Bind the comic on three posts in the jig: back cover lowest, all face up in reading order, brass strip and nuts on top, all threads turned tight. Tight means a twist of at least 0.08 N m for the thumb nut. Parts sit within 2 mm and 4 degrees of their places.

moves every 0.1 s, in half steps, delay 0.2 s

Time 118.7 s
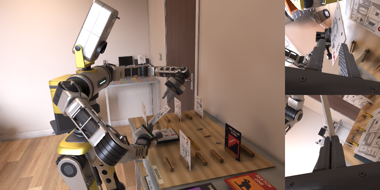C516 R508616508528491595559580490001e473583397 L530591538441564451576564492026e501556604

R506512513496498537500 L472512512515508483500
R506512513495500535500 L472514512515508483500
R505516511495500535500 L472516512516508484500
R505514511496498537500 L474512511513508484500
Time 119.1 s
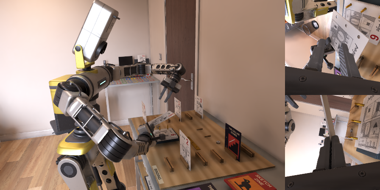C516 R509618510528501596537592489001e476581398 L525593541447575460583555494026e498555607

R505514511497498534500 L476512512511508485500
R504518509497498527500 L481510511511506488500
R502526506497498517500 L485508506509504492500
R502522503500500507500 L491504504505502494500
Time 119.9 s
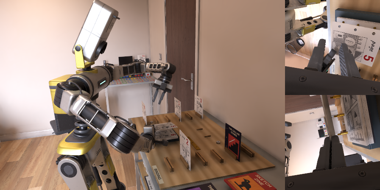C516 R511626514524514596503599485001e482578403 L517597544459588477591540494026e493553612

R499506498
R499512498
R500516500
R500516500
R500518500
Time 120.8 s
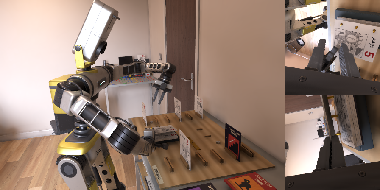C516 R511631514524514596503599485001e482580405 L517597544459588477591541494026e493553612

hold
hold
R500500500
R500500500500500500513 L498500501502500499500
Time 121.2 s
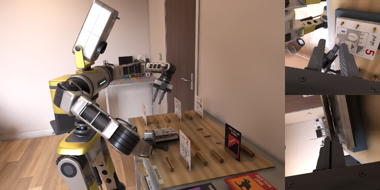C516 R511633514524515596503599484001e482581406 L517597544459588477591541494026e493553612

L495506511508500494500
L493510522515500490500
L491514533519500485500
R501500497 L491518540524500481500
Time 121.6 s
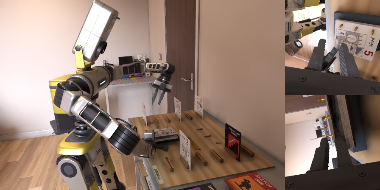C516 R511633514524515596503599484014e482581406 L516598546463591482593537496026e492553613

R499498481 L490520541525500480500
R500494466 L488518542527498479500
R497488461500502490500 L488518542527498479500
R495482465501504477500 L488518542527500479500
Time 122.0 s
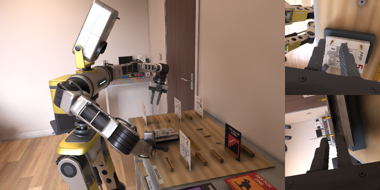C516 R511633511524515596503599484014e482580405 L514602554475597497597525501026e488552616

R492480471501504470500 L488516542525500480500
R490480478500504466500 L490514541524500481500
R490480482500504466500e472510478 L491514536521500485500
R490480482500504466512e475510481 L491510526518500487500
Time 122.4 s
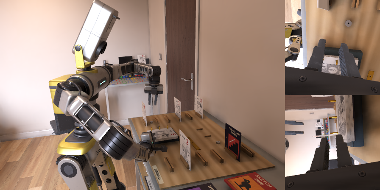C516 R510629504529510595520597484014e477579398 L512606564491598516600508505026e484552619

R490480482502506464500e473512482 L497504514
R489480484502506464500e471512483
R489480484500504466500 L500500500500500500500
R490480482500504466500
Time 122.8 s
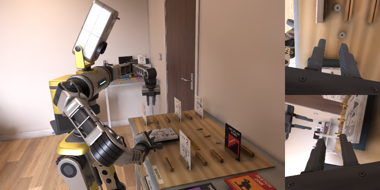C516 R507624499534500594548586483026e469582392 L511607568498597526600500506026e482553620

R490480482500504466500
R487480482500506466500
R487478482500506466500
R489480484502504467500
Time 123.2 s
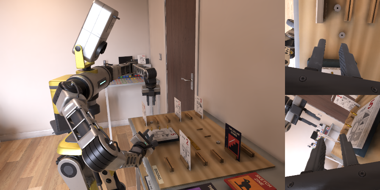C516 R505620496536492593566573481026e465583390 L511607568498597526600500506026e482553620

R490484485502504472500
R492486488501502477500
R495492493501502487500
R499498498499500496500
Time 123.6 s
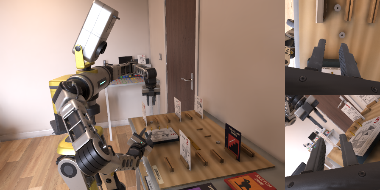C516 R502616492536482591581555479026e460585387 L511607568498597526600500506026e482553620

hold
hold
B500500501
B500500511
B500500528
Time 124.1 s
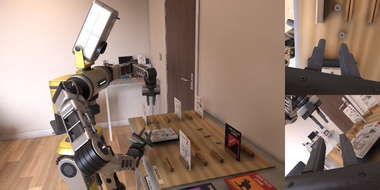C516 R502616492536481592582553479026e459584387 L511607568498597526600500506026e482553620

L499500503 B500500542
B500500544
B500500533
B500500515
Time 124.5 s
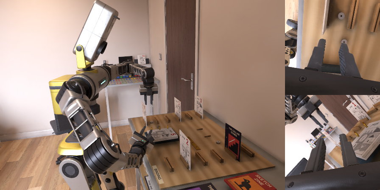C516 R503616499527481594584553487026e472584392 L504607576496597526599500515026e468553626

L501500497
hold
hold
hold
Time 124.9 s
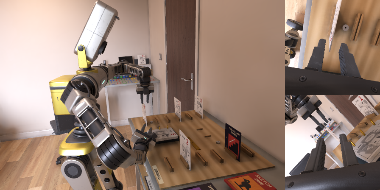C516 R503616503523481596584553490026e475584393 L501607580495597525598500519026e465553627

L498512501501500497500
L498526501
L498534501501500497500
L498536501501500497500
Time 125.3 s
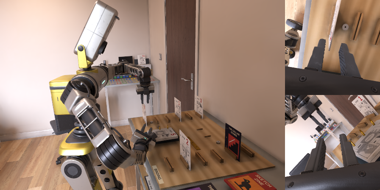C516 R503616503523481595584553490026e475584393 L501608580496597525598499519026e465553627

L498530501
L500520500
L500510500
hold
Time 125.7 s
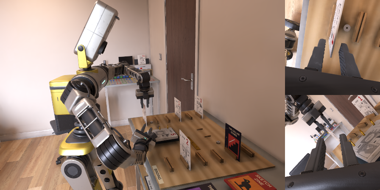C516 R503616503523481595584553490026e475584393 L500616580497597526598498519026e465555627

hold
L500500500500500500474
hold
hold
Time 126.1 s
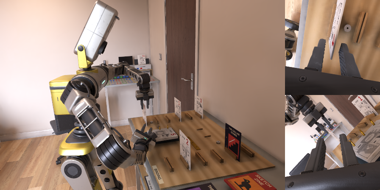C516 R503616503523481595584553490026e475584393 L500617580497597526598498519026e465555627

hold
L500496500
L500480500
L501462494
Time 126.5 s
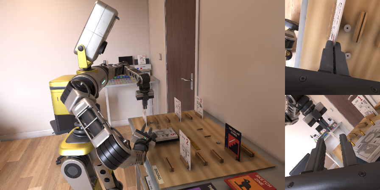C516 R503616503523481595584553490026e475584393 L500617580497597526598498519001e465555627

L507454475499502506500
L514452454496506512500
L523460431494508519500
Re500500500 L528470415492510523500e592490443
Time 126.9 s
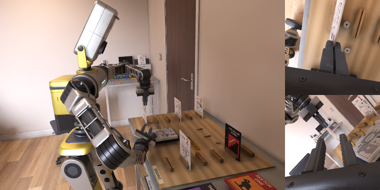C516 R503616503523481595584553490026e475584393 L502607575494597525599502517001e471553624

Re500500500 L530476406490510524500e591480435
L530476406490510524500e580462430
L528474407490510524500e573462423
R501498502 L528474407490510524500e565468418
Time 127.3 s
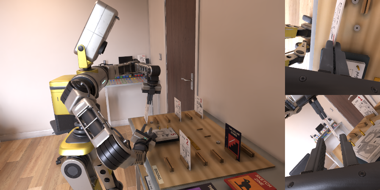C516 R503616503523481595584553490026e475585393 L508601555478596519597521509001e490549610

R504498512 L529474409490510524500e555470418
R505496525 L529474409489510522500e549474413
R508492536 L529474409489510522500e543478407
R509492538 L527474413490510521500e536480404
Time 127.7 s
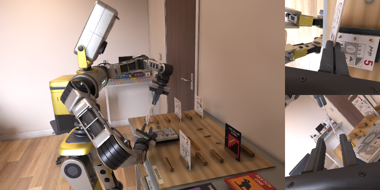C516 R503615505523481595584553490026e475585394 L514596537463592515593537501001e501543596

R508494533 L524478425492508520500e526484414
R507494527 L521482442493506515500e519496429
R504496517 L512492468496504508500e507500464
hold
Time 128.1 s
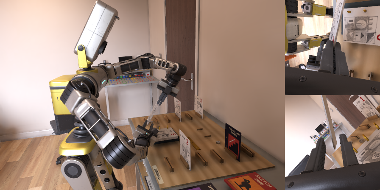C516 R505614512523481595584553490026e478588398 L520591519450586512585551491001e509539576

hold
R499500498500500500474
hold
hold
